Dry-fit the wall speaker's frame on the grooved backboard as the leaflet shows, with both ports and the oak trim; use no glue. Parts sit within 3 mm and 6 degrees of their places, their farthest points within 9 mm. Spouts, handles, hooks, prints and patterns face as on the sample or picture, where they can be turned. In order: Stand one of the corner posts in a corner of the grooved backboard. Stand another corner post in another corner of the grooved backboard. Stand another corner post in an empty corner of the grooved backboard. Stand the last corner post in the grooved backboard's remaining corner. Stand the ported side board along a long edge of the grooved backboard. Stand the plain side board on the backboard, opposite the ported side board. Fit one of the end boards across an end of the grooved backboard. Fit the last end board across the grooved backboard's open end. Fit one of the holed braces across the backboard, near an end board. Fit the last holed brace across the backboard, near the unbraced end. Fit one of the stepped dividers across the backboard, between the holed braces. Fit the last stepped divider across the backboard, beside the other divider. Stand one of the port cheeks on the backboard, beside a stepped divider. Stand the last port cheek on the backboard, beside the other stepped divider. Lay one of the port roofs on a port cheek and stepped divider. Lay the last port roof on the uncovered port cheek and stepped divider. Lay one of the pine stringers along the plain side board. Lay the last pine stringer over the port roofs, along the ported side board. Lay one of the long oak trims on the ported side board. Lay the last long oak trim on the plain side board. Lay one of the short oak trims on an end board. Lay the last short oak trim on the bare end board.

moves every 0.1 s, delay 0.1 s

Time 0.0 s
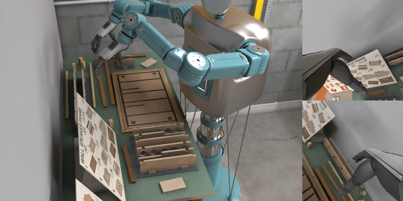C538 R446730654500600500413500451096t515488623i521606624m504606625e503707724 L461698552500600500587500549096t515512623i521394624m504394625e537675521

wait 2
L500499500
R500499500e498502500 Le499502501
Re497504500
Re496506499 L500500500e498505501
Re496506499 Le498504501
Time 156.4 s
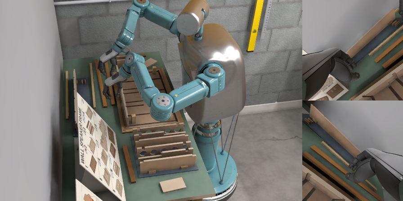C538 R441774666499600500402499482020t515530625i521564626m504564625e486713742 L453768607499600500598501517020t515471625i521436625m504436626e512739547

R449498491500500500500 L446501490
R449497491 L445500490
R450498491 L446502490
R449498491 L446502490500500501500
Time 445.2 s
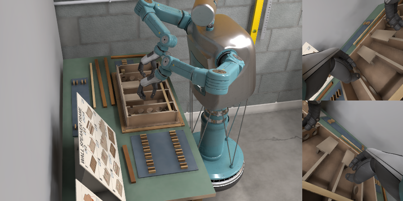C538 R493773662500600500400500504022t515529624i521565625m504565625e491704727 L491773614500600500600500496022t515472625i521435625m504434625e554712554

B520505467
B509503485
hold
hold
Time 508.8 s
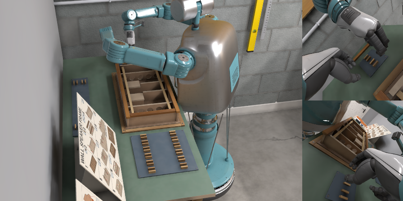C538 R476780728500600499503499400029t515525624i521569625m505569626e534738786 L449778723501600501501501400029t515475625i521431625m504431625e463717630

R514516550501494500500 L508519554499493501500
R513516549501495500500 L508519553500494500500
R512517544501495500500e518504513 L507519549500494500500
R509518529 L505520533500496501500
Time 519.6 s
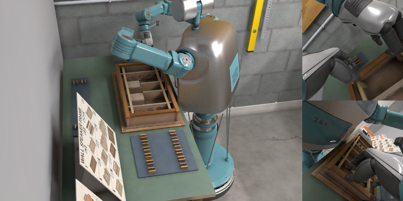C538 R501763702501600500516500401024t515527625i522566625m504567626e532726783 L471763698500600501517501401025t515474625i521433625m504433626e474696603

R519463492 L520462494e513485490
R515475493 L516475495
R508488496 L508488498
R503496499
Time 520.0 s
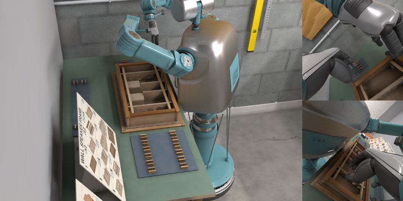C538 R507750699500600500516500401024t515527625i522566625m504567626e533719783 L478750696500600501517501401025t515474625i521433625m504433626e478692600

hold
L500500500
hold
hold
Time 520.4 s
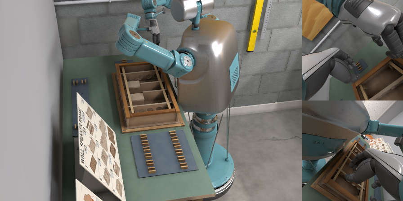C538 R508749699501600500516500401024t515527625i522566625m504567626e533719783 L479749695501600500517500401025t515474625i521433625m504433626e478692599

hold
hold
hold
hold
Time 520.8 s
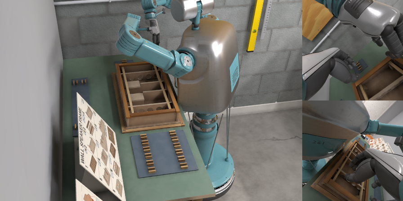C538 R508749699501600500516500401024t515527625i522566625m504567626e533719783 L479749695501600500517500401025t515474625i521433625m504433626e478692599

done
